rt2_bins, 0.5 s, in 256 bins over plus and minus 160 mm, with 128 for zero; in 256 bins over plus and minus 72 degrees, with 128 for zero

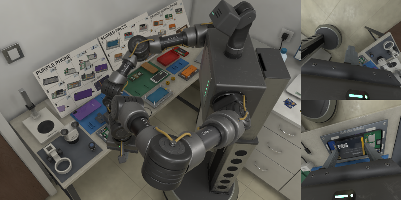R 552 12 854, 0 0 -100, 64 77 0, 79. L 440 333 1106, 0 0 -100, 100 -9 0, 0. Base. Camera 312 795 1967, 5 -66 -75, -100 -7 0

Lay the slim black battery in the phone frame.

0 128 128 126 128 127 128 37 128 128 128 128 128 128 255 128 128 128
